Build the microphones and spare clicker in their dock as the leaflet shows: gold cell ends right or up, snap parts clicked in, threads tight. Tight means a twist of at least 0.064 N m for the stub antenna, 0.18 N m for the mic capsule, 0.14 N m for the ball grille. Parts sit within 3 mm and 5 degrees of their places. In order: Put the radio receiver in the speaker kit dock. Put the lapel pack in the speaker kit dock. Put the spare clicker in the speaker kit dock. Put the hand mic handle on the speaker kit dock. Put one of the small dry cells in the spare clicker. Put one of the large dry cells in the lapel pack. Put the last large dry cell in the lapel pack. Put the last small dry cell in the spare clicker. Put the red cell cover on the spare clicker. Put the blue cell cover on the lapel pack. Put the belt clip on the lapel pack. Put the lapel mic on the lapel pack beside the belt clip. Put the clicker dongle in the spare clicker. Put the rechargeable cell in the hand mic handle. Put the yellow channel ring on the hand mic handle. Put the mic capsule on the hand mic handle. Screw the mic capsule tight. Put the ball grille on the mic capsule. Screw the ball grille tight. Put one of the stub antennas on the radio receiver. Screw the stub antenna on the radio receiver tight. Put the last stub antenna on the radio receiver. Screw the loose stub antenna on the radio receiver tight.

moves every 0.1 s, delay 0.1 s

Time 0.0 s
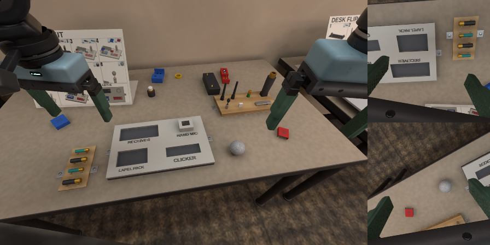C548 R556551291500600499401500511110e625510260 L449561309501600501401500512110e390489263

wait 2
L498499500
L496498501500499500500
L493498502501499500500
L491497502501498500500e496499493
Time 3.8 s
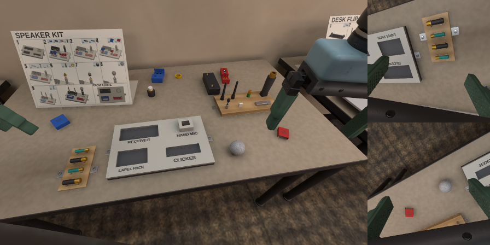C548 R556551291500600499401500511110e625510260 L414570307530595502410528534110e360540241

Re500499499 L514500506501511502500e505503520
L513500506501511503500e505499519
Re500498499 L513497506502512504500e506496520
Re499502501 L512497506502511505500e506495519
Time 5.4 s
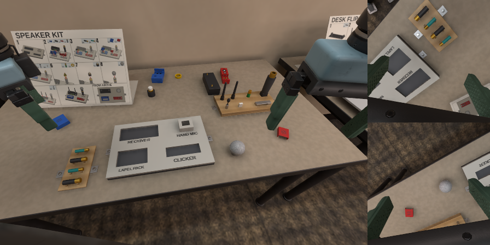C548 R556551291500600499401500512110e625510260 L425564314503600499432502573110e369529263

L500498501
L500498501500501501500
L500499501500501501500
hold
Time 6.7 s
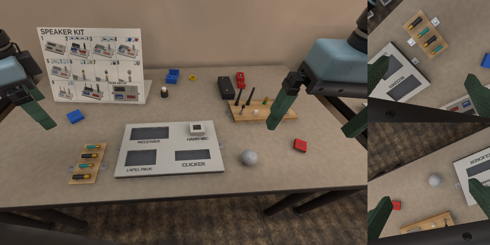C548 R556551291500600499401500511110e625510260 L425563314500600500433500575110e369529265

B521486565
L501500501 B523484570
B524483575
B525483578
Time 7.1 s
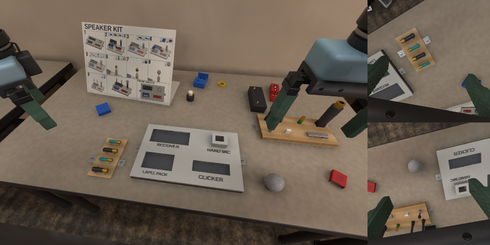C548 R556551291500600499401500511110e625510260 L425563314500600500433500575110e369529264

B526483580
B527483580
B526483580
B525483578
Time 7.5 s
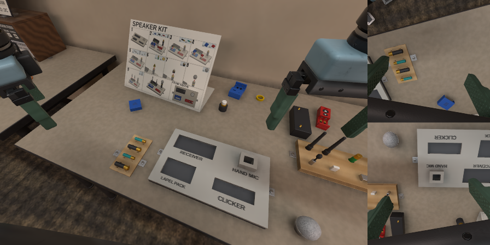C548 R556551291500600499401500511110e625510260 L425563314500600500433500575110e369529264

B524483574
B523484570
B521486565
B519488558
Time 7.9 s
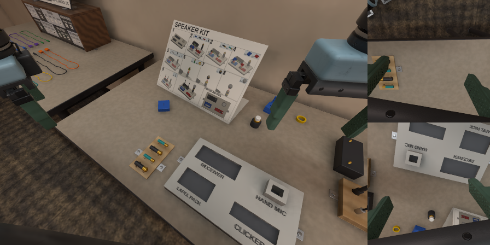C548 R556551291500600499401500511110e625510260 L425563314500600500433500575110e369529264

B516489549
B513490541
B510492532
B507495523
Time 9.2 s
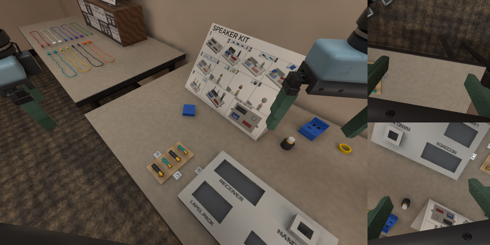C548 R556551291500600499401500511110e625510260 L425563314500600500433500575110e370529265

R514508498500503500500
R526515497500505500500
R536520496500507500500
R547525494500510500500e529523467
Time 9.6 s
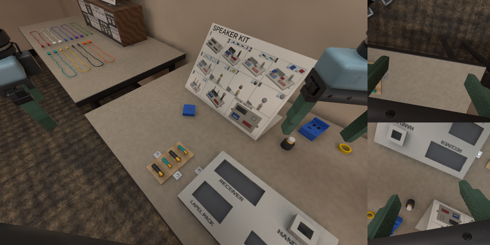C548 R564556290500600499401500517076e633516254 L425563314500600500434500575110e370529264

R554530493500511500500e530525459
R556531492500512500500
R556531492500512499500
R557531493500512499500
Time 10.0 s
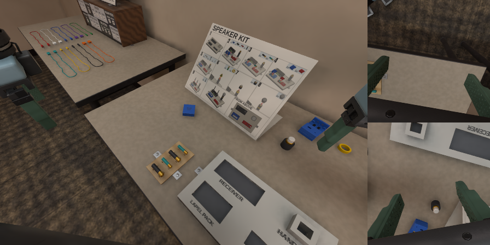C548 R587569288499600499406499533076e645528235 L425563314500600500434500575110e369529264

R556531493499511499500
R556531493499511500500
R557531493500512500500
R557531492500512499500
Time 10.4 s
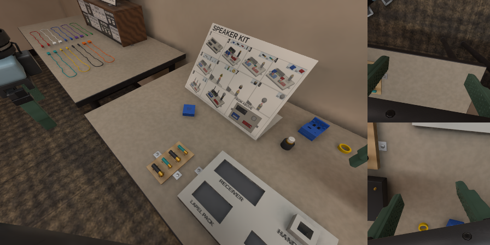C548 R611582285498600499413499549076e650538218 L425563314500600500434500575110e369529264

R555531492500511499500
R555531493500511499500
R555530494500512499500
R548527494500510499500
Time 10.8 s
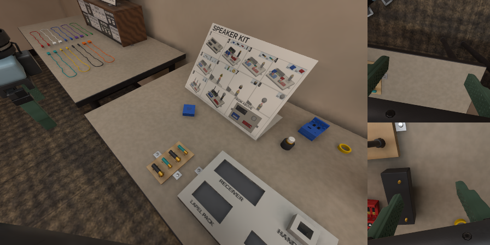C548 R635596283499600499423500564076e650542207 L425563314500600500434500575110e369529265

R540523495501508499500
R529516497501506500500
R518509499500504500500
R508504500
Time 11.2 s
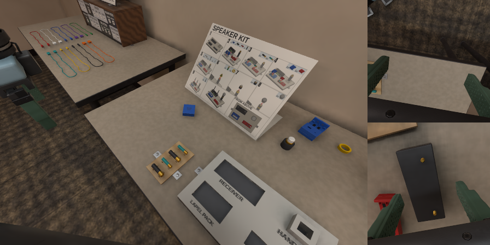C548 R651604281498600499431499572076e650543205 L425563314500600500433500575110e369529265

hold
R500500500
hold
R500501500
R500505500
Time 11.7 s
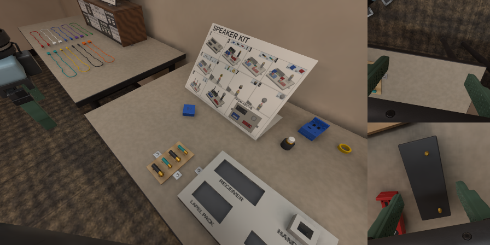C548 R652605281499600499431500572076e650543205 L425563314500600500433500575110e369529265

R500510499501500499500
R500515499
R500517499
R500517500
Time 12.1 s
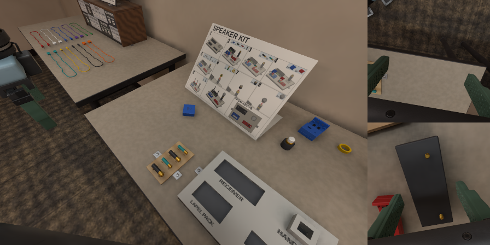C548 R652611281500600500431500573076e650543205 L425563314500600500434500575110e370529265

R500517500
R500514500
R500510500
hold
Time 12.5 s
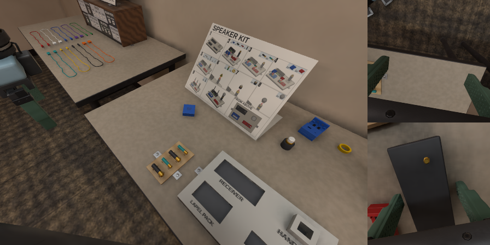C548 R652617281500600500431500573076e650544206 L425563314500600500434500575110e369529265

R500501500
R500500500501500500460
R500500500500500500460
R500500500500500500460
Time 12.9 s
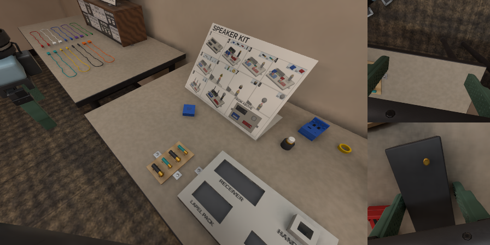C548 R652617280500600500431500573056e650544206 L425563314500600500434500575110e370529265

R500500500500500500460
R500500500500500500490
R500500500500500500490
R500500500500500500490
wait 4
R500495500
R500490500
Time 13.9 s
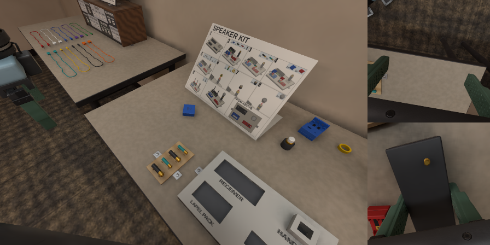C548 R652617280500600500431500573056e650544206 L425563314500600500434500575110e369529264

R499481500
R498472500500501500500
R491464502500504500500
R482462503500508500500
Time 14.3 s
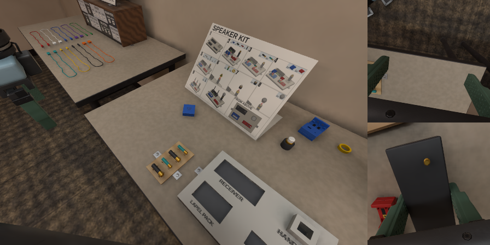C548 R651606281500600500433500574056e650543204 L425563314500600500433500575110e369529265

R468467506500513500500
R455476508500518500500
R443486510500523500500
R436495510500526500500
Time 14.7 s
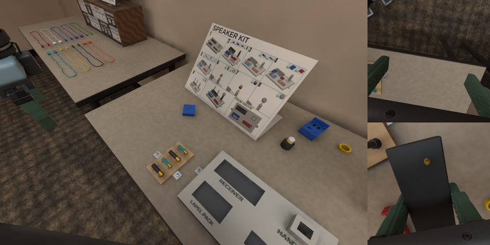C548 R633595283500600500455500589056e650542209 L425563314500600500434500575110e369529265

R432500511500527501500e500496533
R431502511500528501500e498494540
R431502511500529501500e494492547
R431503511501529500500
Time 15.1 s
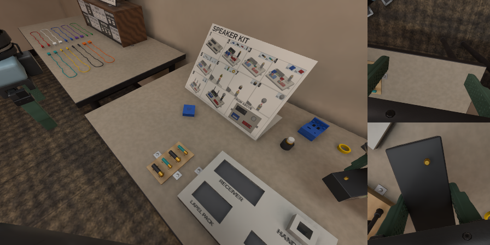C548 R603596287500600499495501600056e648540226 L425563314500600500434500575110e369529265

R431503511501528500500
R431505511500528501500
R431507511500528501500e471498562
R433509511501528501500e464499560
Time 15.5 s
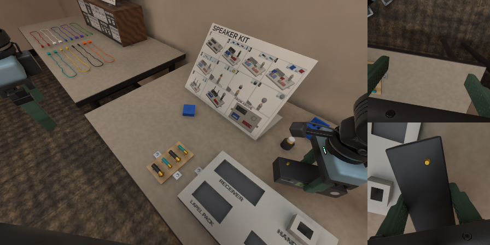C548 R574598291501600499536501593056e639538252 L425563314500600500433500575110e369529264

R436511511501527501500e461501555
R442513509500524501500e459504548
R455513507500518500500e465506536
R469511506500513500500e476506523
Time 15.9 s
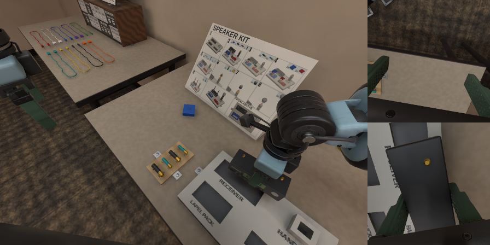C548 R550604294501600498566501575056e622540272 L425563314500600500433500575110e370529264

R484509503500507501500e487506511
R494507501501503501500e497504503
R500505501
R501503500500500500500
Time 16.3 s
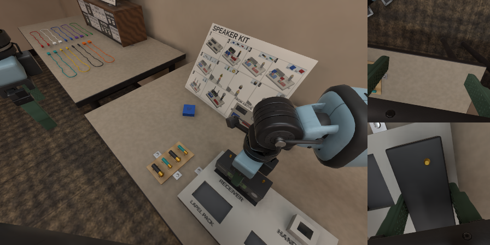C548 R545607295500600499571501571056e618542275 L425563314500600500434500575110e369529265

R500501500
hold
hold
hold
R501502499
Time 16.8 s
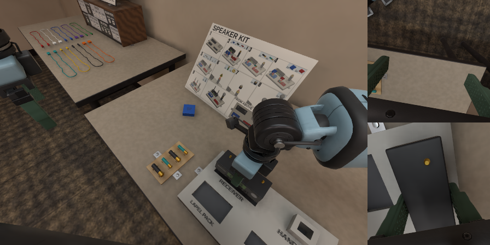C548 R545608295500600499571501571056e618542275 L425563314500600500433500575110e369529264

R501504498
R501505499
R501505500
R500505500
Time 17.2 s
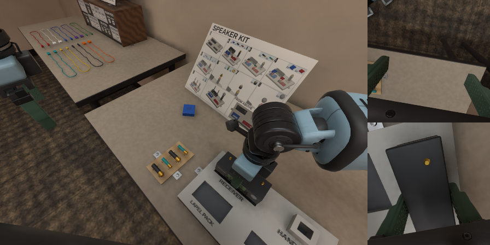C548 R546610295500600499571501571056e619543275 L425563314500600500433500575110e369529264

R500505500
R500505500
R500505500
R499506500
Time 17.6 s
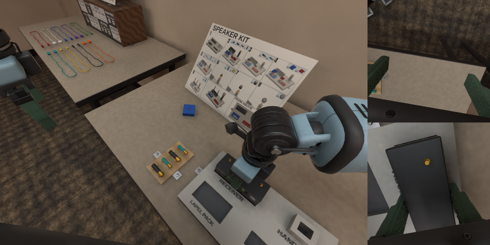C548 R546613295500600499571501571056e618545275 L425563314500600500434500575110e369529264

R500506500
R500506500
R500505500
R500508500
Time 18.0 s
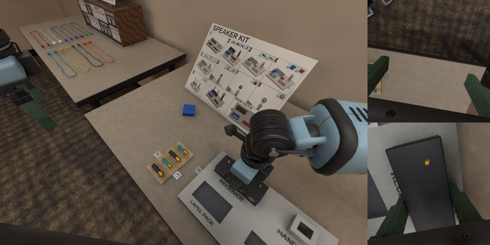C548 R546614295500600498571502571056e618546275 L425563314500600500434500575110e369529265

R500510500
hold
R501510500
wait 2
R500505500
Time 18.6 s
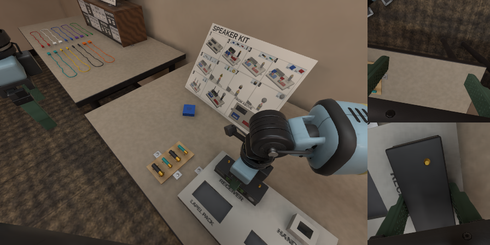C548 R546614295500600498571501571056e618546275 L425563314500600500434500575110e370529265

R500501500501500500513
R500500500
hold
hold
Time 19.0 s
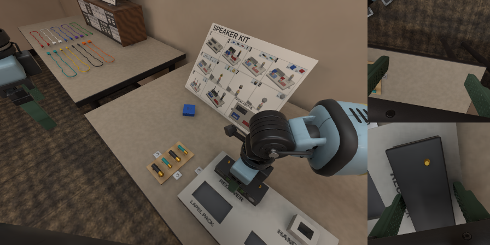C548 R546614295500600499571501571069e618546275 L425563314500600500433500575110e369529264

hold
hold
R500495500
R501488500
R504480503500503500500
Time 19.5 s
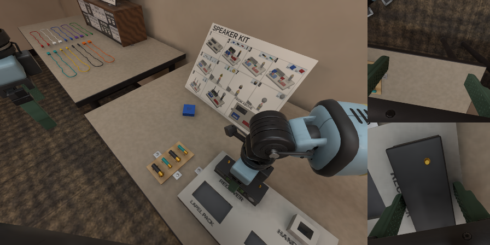C548 R546613295500600499571501571069e619545275 L425563314500600500433500575110e369529264

R509473506500506500507e506482495
R519469511500512500500
R529468518500518500500
R540472525499525500500
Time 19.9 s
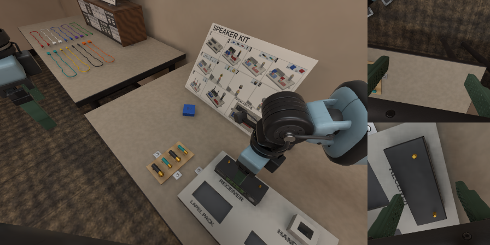C548 R552601298500600500580501561076e624538270 L425563314500600500434500575110e370529264

R548476529499530500500
R552479531500533500500
R553480532500533500500e513490483
R553481532500533499500
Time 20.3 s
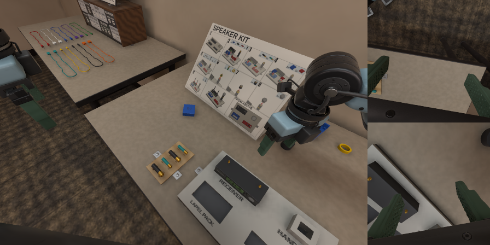C548 R572591312499600499598501519076e631534262 L425563314500600500433500575110e369528264

R553481533500534499500
R553483532500533500500
R554482533500533499500
R553484532500533499500
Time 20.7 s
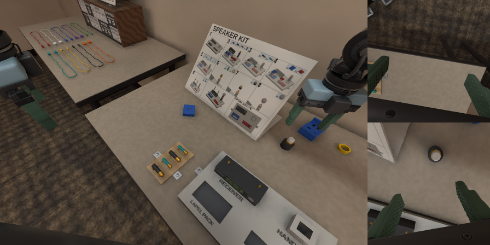C548 R595583327498600499595501469076e632532261 L425564314500600500434500575110e369529265

R551486532500533499500
R548494530501531499500
R542505527501527499500
R532519520500520499500
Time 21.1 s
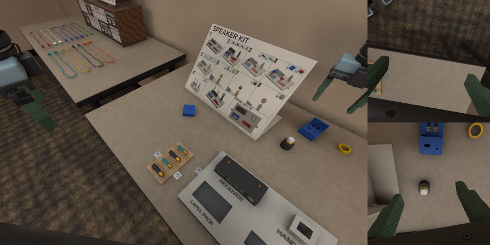C548 R616578340498600499570501429076e627532266 L425564314500600500433500575110e369529265

R521530514500513499500
R510534507500506499500
R503532503500502499500
R500524501
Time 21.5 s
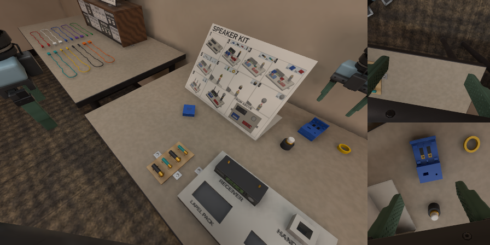C548 R624591346498600499557500418076e625538269 L425564314500600500434500575110e369529265

R500516500
R500507500
hold
hold
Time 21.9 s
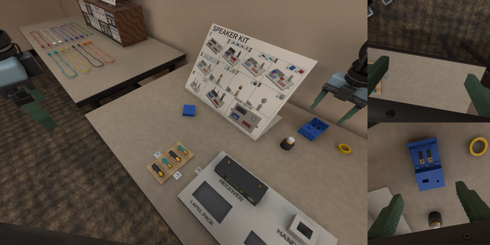C548 R624596346499600499557500418076e625540269 L425564314500600500434500575110e369529265

R500506499501501500500
R500513498
R501517498
R500518500e500504500
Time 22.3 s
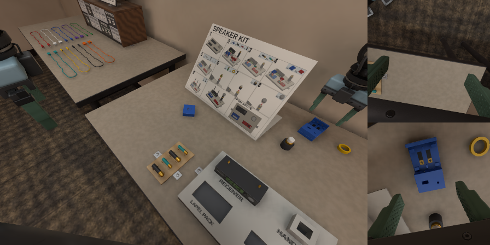C548 R624600345499600500556501417076e626542269 L425564314500600500434500575110e369529265

R500520500
R500520500
R500519500
R500520500
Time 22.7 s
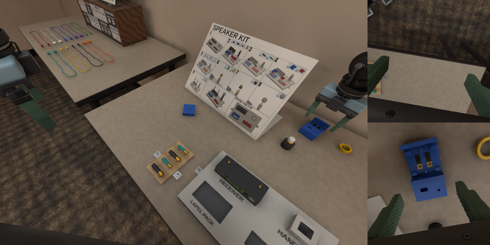C548 R625608345499600500556501417076e626544269 L425563314500600500433500575110e370529264

R500520500
R500520500
R500515500
R500510500
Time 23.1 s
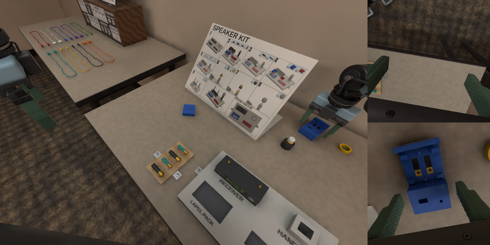C548 R624616345499600500556501417076e625548269 L425563314500600500433500575110e369529264

R500505500
hold
hold
R500500500500501500460
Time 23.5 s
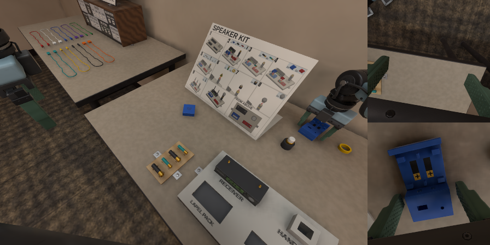C548 R624618345499600500556501417076e624548270 L425563314500600500434500575110e369529264

R500500500500501500460
R500500500500500500460
R500500500500500500460
R500500500500500500490
